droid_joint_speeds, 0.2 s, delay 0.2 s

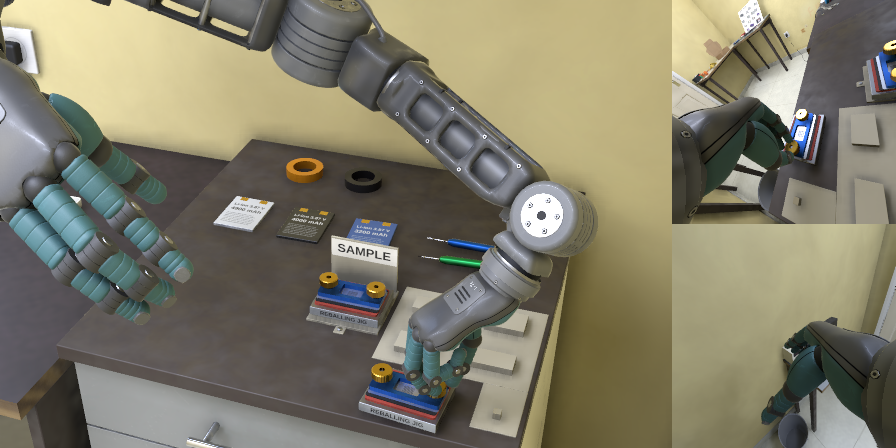R joints 89 41 -74 121 -139 86 -56, 573 -59 1244, 46 52 -72, 81 -58 10, 96, tips 15 -12 123, 21 106 124, 4 106 125, -13 107 122. L joints 63 39 -77 51 111 -89 -118, 550 316 855, 0 -1 -100, 55 83 -1, 10, tips 15 -34 124, 24 -61 126, 6 -57 124, -10 -41 66. Torso joints 400. Base. Camera 966 -362 1547, -54 65 -53, 77 64 -1

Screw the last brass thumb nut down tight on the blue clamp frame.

[0.00, 0.00, 0.00, 0.00, 0.00, 0.00, 0.00, 0.00, 0.000, 0.000, 0.000, 0.000, 0.000, 0.000, 0.000, 0.000, 0.000, 0.000, 0.000, 0.000, 0.04, -0.15, -0.05, -0.18, -0.12, -0.19, -0.34, 0.88, 0.000, 0.000, 0.000, 0.000, -0.005, 0.001, -0.009, 0.073, -0.020, 0.000, 0.000, 0.000, 0.000, 0.000, 0.000, 0.00]
